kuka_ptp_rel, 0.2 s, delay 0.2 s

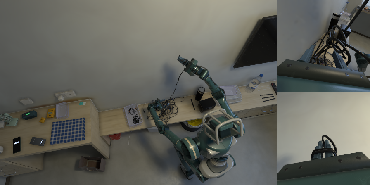R joints 117 -5 -35 51 36 -51 -58, 578 58 928, 84 50 22, -12 -24 96, 9. L joints 58 15 -40 26 111 -79 -98, 622 101 175, 7 -92 -38, -100 -8 0, 62. Torso joints 182. Base. Camera -152 631 1998, 48 -15 -86, -40 -91 -7

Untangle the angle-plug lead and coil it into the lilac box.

R: GRIP(0.0)
L: PTP_REL {A1 -0.26, A2 -0.98, A3 0.10, A4 -0.22, A5 -0.37, A6 1.08, A7 0.03}
L: GRIP(22.4)
